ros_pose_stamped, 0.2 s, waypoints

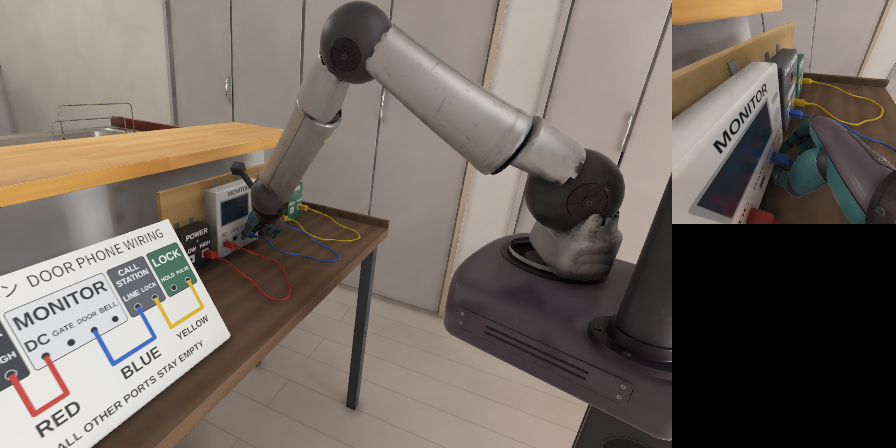R 709 56 742, 59 17 -79, 27 -96 0, 12, tips 14 29 124, 15 68 125, 7 43 65, -10 41 58, -22 40 54. Camera -33 601 1127, 60 -71 -36, -74 -67 7
pose: {position: {x: 0.7090, y: 0.0565, z: 0.7422}, orientation: {x: -0.937, y: -0.128, z: -0.322, w: 0.046}}
gripper: {position: 0.0116}
thumb: {thumb_x: 0.0141, thumb_y: 0.0289, thumb_z: 0.1235}
index: {index_x: 0.0154, index_y: 0.0677, index_z: 0.1248}
middle: {middle_x: 0.0066, middle_y: 0.0432, middle_z: 0.0653}
ring: {ring_x: -0.0097, ring_y: 0.0408, ring_z: 0.0583}
little: {little_x: -0.0217, little_y: 0.0400, little_z: 0.0536}

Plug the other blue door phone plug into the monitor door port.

pose: {position: {x: 0.7086, y: 0.0559, z: 0.7443}, orientation: {x: -0.936, y: -0.130, z: -0.323, w: 0.044}}
gripper: {position: 0.0125}
thumb: {thumb_x: 0.0142, thumb_y: 0.0280, thumb_z: 0.1235}
index: {index_x: 0.0152, index_y: 0.0664, index_z: 0.1254}
middle: {middle_x: 0.0066, middle_y: 0.0436, middle_z: 0.0712}
ring: {ring_x: -0.0097, ring_y: 0.0406, ring_z: 0.0619}
little: {little_x: -0.0207, little_y: 0.0387, little_z: 0.0574}
